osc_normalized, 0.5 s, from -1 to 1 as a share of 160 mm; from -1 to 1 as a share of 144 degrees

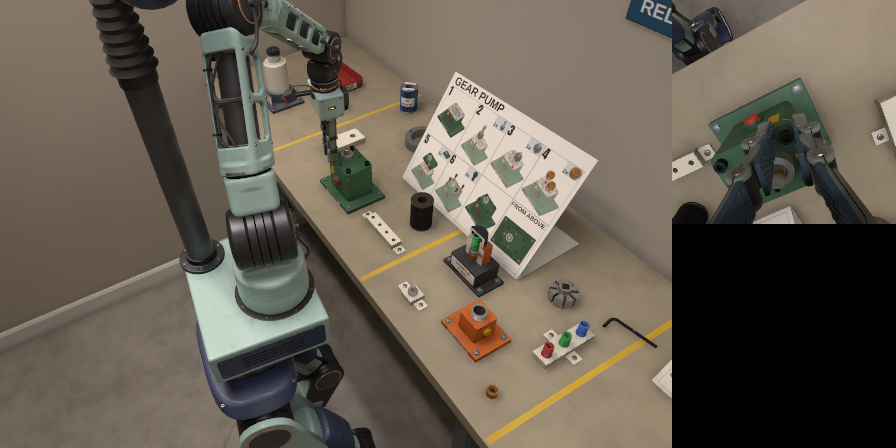R 290 384 981, 0 0 -100, 7 100 0, 19. Base. Camera -48 -648 1805, 22 67 -71, 93 -37 -6

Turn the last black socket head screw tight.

[0.003, -0.017, -0.001, 0.002, 0.000, 0.138, 1.00, 0.000, 0.000, 0.000]
